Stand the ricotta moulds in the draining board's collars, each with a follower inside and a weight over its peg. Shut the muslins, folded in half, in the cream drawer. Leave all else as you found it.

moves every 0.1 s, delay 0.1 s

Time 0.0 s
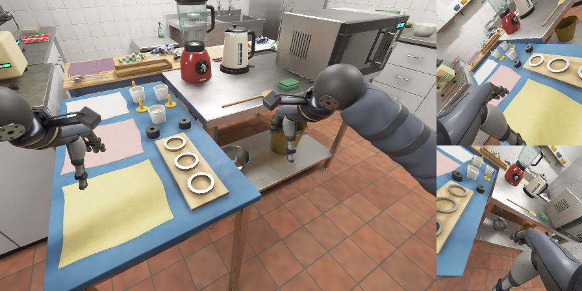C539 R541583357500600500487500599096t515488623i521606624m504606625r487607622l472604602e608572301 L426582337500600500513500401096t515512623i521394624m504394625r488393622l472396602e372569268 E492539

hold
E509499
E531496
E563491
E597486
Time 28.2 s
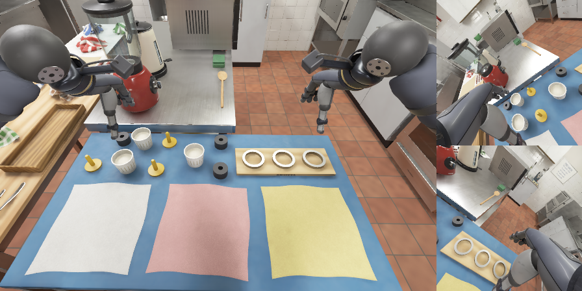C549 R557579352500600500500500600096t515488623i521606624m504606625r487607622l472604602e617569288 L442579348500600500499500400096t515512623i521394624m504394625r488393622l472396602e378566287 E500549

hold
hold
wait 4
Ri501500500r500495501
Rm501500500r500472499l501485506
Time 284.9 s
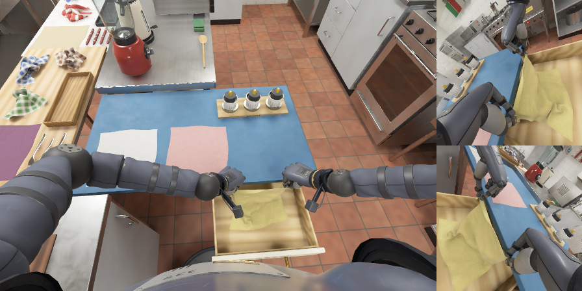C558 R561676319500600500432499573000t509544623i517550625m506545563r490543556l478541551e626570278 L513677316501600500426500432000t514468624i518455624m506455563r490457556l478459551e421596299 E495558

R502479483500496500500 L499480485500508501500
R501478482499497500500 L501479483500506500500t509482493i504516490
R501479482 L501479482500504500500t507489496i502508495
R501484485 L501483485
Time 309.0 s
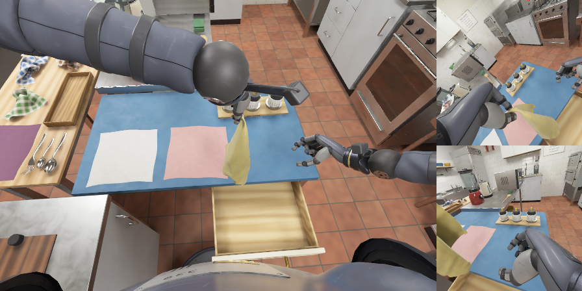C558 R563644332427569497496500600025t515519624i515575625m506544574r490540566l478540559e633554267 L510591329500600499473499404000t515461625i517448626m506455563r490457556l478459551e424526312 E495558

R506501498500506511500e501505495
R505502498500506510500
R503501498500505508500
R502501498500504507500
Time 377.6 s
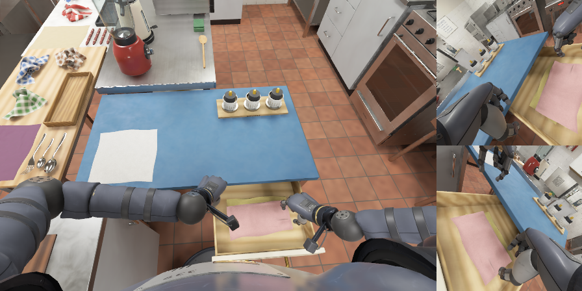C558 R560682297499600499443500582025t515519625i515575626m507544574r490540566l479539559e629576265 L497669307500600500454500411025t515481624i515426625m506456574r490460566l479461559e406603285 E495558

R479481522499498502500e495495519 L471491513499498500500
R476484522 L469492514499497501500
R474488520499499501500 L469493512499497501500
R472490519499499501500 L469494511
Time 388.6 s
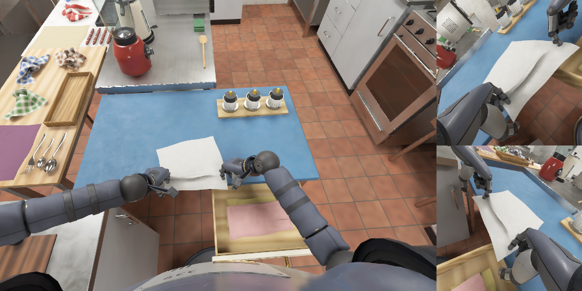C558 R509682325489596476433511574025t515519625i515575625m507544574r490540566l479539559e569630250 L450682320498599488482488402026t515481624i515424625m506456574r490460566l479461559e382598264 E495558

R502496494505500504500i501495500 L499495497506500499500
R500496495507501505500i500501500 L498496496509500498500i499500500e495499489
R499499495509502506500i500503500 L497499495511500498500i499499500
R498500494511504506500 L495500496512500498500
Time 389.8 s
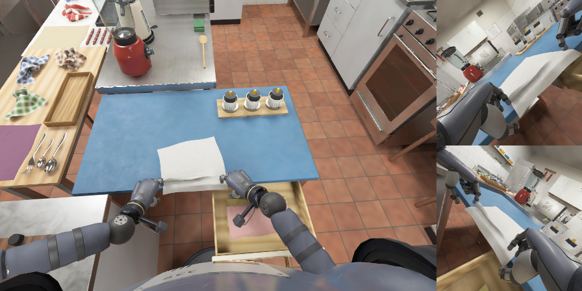C558 R507682320472594521447467578025t515519625i515574625m507544574r490540566l479539559e572627224 L446682316506594534482534408025t515481624i515426625m506456574r490460566l479461559e379602242 E495558

R501505496513505505500 L500506496514501498500
R501506496513505505500 L501506496513500498500
R501507497513505505500 L501506497513500497500
R501507498513505505500 L501506497514500497500
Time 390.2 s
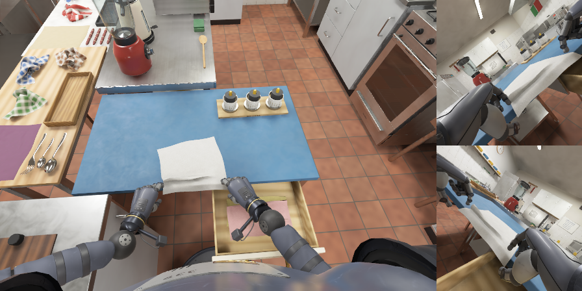C558 R507684319468586541456449574025t515519625i515574625m507544574r490540566l479539559e575625221 L446684315510585551483552416025t515481624i515426625m506456574r490460566l479461559e383606236 E495558

R501506498512505505500 L501507497513500498500
R500505498512505504500 L502506499512500498500
R499505500511504504500 L501504502511500498500
R498504502510503504500 L501503503509500498500
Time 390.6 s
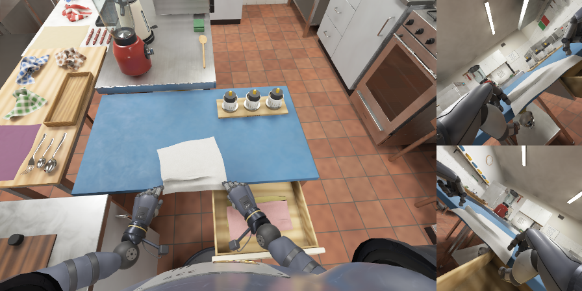C558 R507686318467575558465433566025t515519625i515574625m507544574r490540566l479539559e576626223 L446686314513573567486568428025t515481624i515426625m506456574r490460566l479461559e388611235 E495558

R497503505508503503500 L503503505507500498500
R496503507506502502500 L503502508505500499500
R496501509 L503501509503500500500
R496500510 L502500510
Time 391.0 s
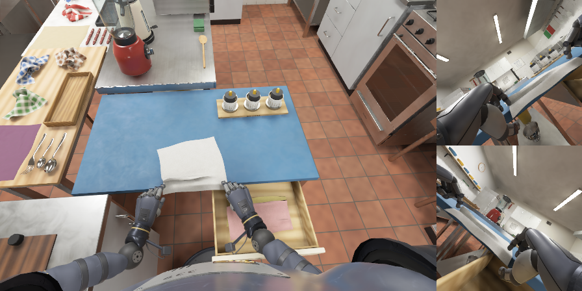C558 R506687321466565568471424558025t515519625i515574625m507544574r490540566l479539559e572628228 L447687317515565575487576436025t515481624i515426625m506456574r490460566l479461559e393615238 E495558

R496500509 L502500509
R497500507 L501500507500500500500
R499500503500500500500
R500500501
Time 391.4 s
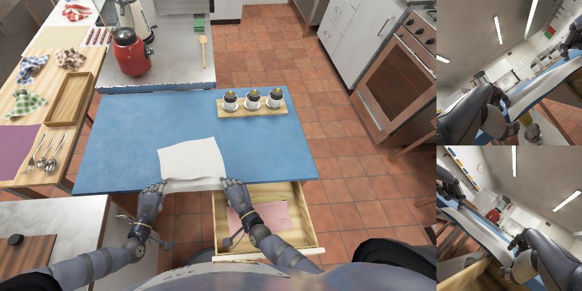C558 R504687324466565568471424558025t515519625i515574625m507544574r490540566l479539559e571628230 L448687320515564575487576437025t515481624i515426625m506456574r490460566l479461559e394616239 E495558

hold
hold
R499501500 L501500501
R499502501 L502500503
R499502502 L502500503
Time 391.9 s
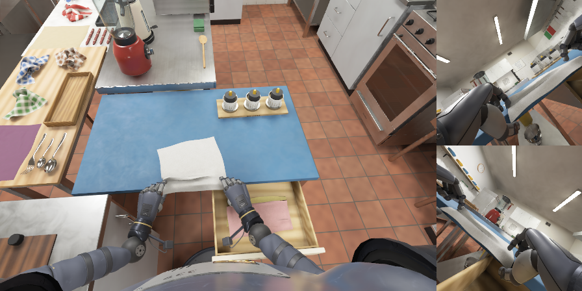C558 R504687324466565568471424558025t515519625i515574625m507544574r490540566l479539559e571628230 L448687321515564575487576437025t515481624i515426625m506456574r490460566l479461559e394616239 E495558

R500501503 L501500503
R500500503 L501498502
R500499502 L501497501
R500497500 L501497499
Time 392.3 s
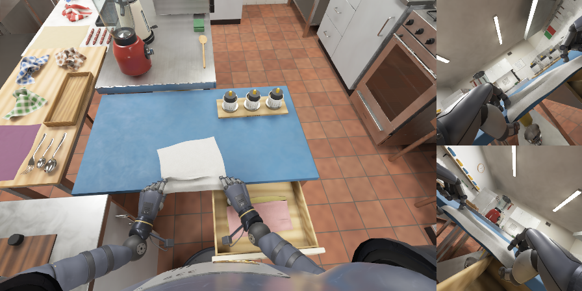C558 R504688325466565568471424558025t515519625i515574625m507544574r490540566l479539559e571629231 L449687322515564575487576437025t515481624i515426625m506456574r490460566l479461559e394616240 E495558

R500495498 L501496497
R501494496 L500496496
R501494495 L500497496
R501496495 L500497495
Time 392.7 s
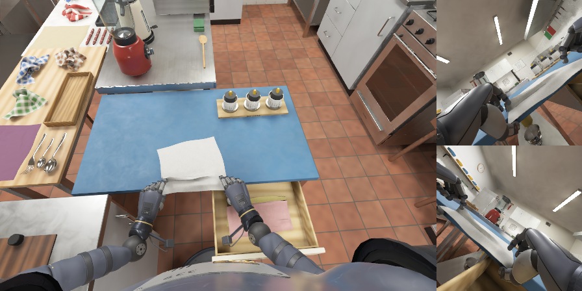C558 R504686325466565568471424558025t515519625i515574625m507544574r490540566l479539559e571628230 L449685321515564575487576437025t515481624i515426625m506456574r490460566l479461559e393615239 E495558

R501497494 L501497495
R501497495 L501498496
R501498495 L500499498
L500500499
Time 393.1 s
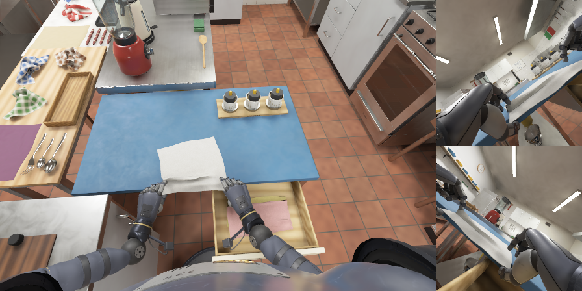C558 R504684322466565568471424558025t515519625i515574625m507544574r490540566l479539559e572628227 L449684319515565575487576437025t515481624i515426625m506456574r490460566l479461559e392615238 E495558

R500500499
hold
hold
Rt500506499i500496500 Lt500495500i500504500
hold
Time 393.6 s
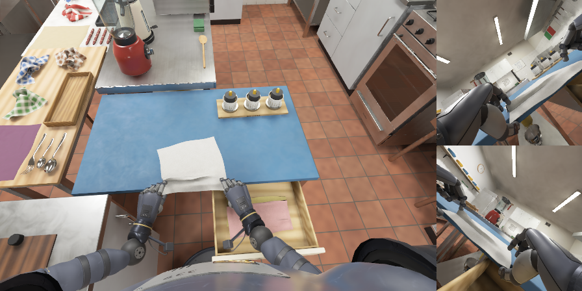C558 R504684322466565568471424558025t515519625i515574625m507544574r490540566l479539559e572627226 L449684319515564575487576437025t515481624i515426625m506456574r490460566l479461559e392615237 E495558

Rt500506500i500496501
Ri500496500 Lt500496500i500504500
Rt500503500i500495500
Rt500504500i500494500 Lt500496500i500503500
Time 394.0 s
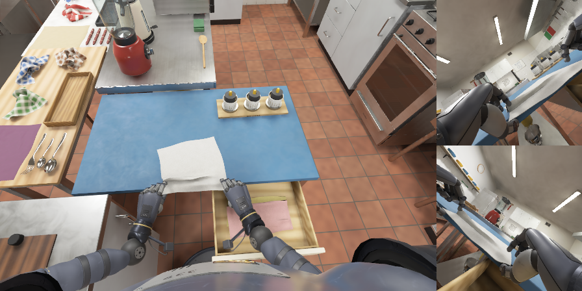C558 R504684322466565568471424558016t515526624i515569626m507544574r490540566l479539559e572627227 L449684319515564575487576437017t515476624i515430625m506456574r490460566l479461559e392615238 E495558

Rt500504500i500495500 Lt500496500i500503500
Rt499504500i500495500 Lt500496500i500503500
Rt499504500i500494500 Lt500496500i500504500
Rt500504500i501495500 Lt500496500i500504500
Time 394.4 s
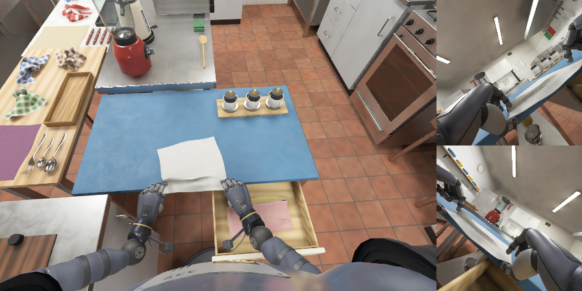C558 R504684322466565568471424558008t515530624i515563626m507544574r490540566l479539559e572627227 L449684319515564575487576437011t515471624i515434625m506456574r490460566l479461559e392615238 E495558

Rt500504500i501494500 Lt500496500i500504500
Rt500505500i501494500 Lt499496500i500504500
Rt500505500i500494500 Lt499496500i500504500
Rt500505500i500494499 Lt500496500i501504500
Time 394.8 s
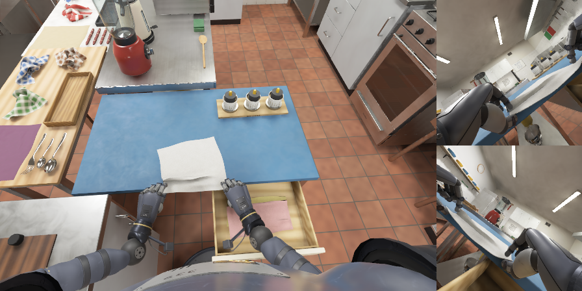C558 R504684322466565568471424558000t515536624i516555626m507544574r490540566l479539559e572627226 L449684319515564575487576437003t515465624i516440625m506456574r490460566l479461559e392615238 E495558

Rt500505500i501494499 Lt500496500i500504500
Rt500505499i501494498 Lt500496500i500504500
Rt500507499 Lt500496500i500504500
Rt500506499 Lt500496500i501505500
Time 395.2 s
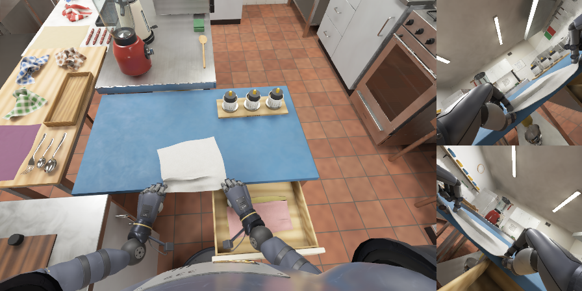C558 R504684322466565568471424558000t515538625i517552626m507544574r490540566l479539559e572627226 L449684319515564575487576437000t515461624i516444625m506456574r490460566l479461559e392615238 E495558

Rt501512497i502491497m500500498r500501498l500501499 Lt500495500i501505500
Rt501515495i502488496m500500497r500500497l501500497 Lt500493500i501506499
Rm500500497r500500497l501500497 Li501507498
Rm500500497r500500497l501500497 Lt500493498r500500499
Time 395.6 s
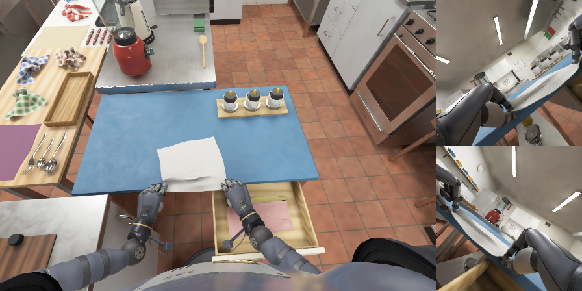C558 R504684322466565568471424558000t515537626i517551625m507544572r490540564l479539557e572627227 L449684319515564575487576437000t515460626i516445627m506456574r490460566l479461559e392615238 E495558

Rm500500497r500500497 Lt501487496i502514496m500500498r500500498l500500498
Rm500500497r500500497l500500498 Lt501486495i502516495m500500497r500500497
Rm500500497r500500497l500500498 Lm500500497r500500497l501500497
Rm500500497l500501498 Lm500500497r500500497
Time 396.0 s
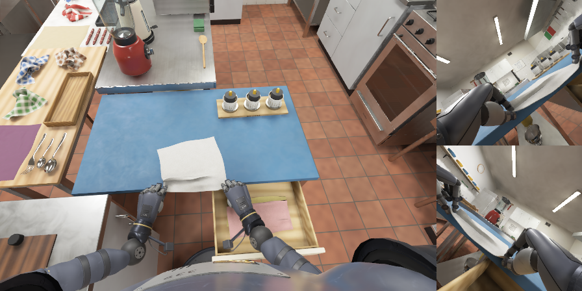C558 R504684322466565568471424558000t515537626i517551625m507544568r490540561l479539555e572627226 L449684319515564575487576437000t514460626i516446626m506456572r490460565l479461558e392615238 E495558

Rm500500497r500501497l500501498 Lt501484495m500500497r500500497l501499498
R500500499m500500497 L500500499m500500497r500500497l500500498
Rl500501499 Lm500500497r500500497l500500498
R501500499m500501498r499501499l500501499 Lm500500497r500500497l500500498
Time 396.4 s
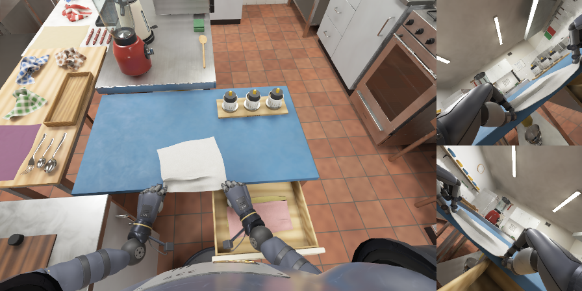C558 R504684322466565568471424558000t515537626i517551625m507544565r491541557l479540552e572627226 L449684319515564575487576437000t515462626i516447626m506456568r490460561l479460555e392615238 E495558

R501500499 L500500499m500500497l500499498
Rr499501499l500501499 L501500498m500500497r500499498l500499498
R500500499r500501499 Lm500499498
Rr500502499 Lm500499498l500499499
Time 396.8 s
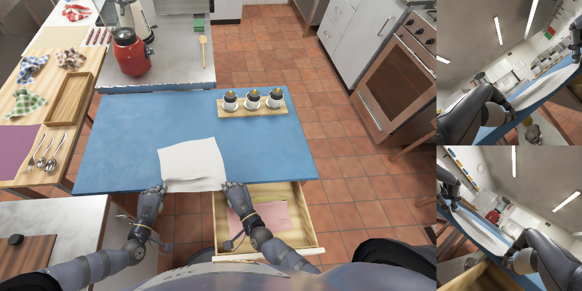C558 R505684321466565568471424558000t515537626i517551625m507545563r490542556l478542551e572627226 L449684318515564575487576437000t515462626i516447626m506456564r490460558l479459552e392615237 E495558

R501500499 L500501499r499499499l500499499
R501500499
R501500499 L501500498r500499499
R500500499 Lr500498499
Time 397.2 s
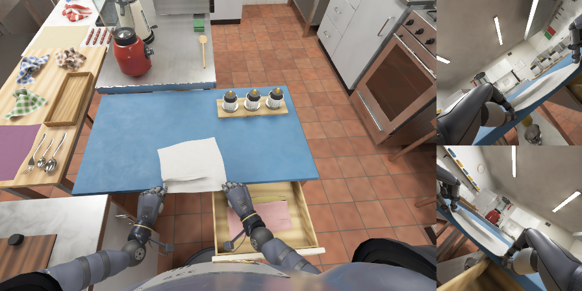C558 R505684321466565568471424558000t515537626i517551625m507545563r490543556l478542551e573627226 L450684318515564575487576437000t515462626i516447626m506455563r490459557l478458551e392615237 E495558

R500500499 L500500499
hold
hold
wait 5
R500495501498500499500 L500495501498501500500
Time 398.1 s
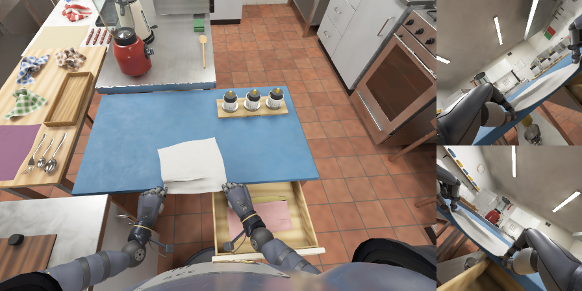C558 R505684321466565568471424558000t515537626i517551625m507545563r490543556l478542551e573627226 L450684318515564575487576437000t515462626i516447626m506455563r490457556l478458551e392615237 E495558

R500489502496500498500 L500489502496501501500
R500482504495500497500 L500483503494501502500e483486501
R500478504493500496500 L501479502492502502500
R501475505492499496500 L502475504491503502500
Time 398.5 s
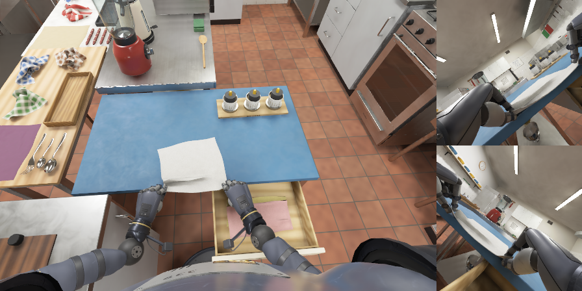C558 R505680321467569565469427561000t515537626i517551625m507545563r490543556l478542551e573626222 L450680318515569571485573433000t515462626i516447626m506455563r490457556l478458551e388611237 E495558

R502475505492499496500 L503474504491503502500
R503474505492499496500 L504474505491502502500
R503474505491499496500 L504474504490502502500
R503474506491499495500 L504474505491503502500
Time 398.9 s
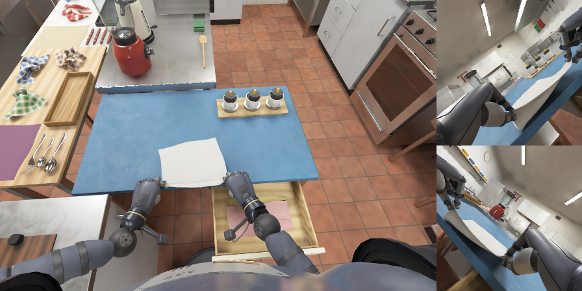C558 R506670323471578556464437569000t515537626i517551625m507545563r490543556l478542551e567625214 L451670319515578561481563424000t515462626i516447626m506455563r490457556l478458551e381604237 E495558

R504475506492499495500 L505474505491503502500
R505476505492499495500 L506474506491503502500
R506476505491500496500e480502504 L507475505491503503500
R507475506491500496500e489504510 L508476505491502503500
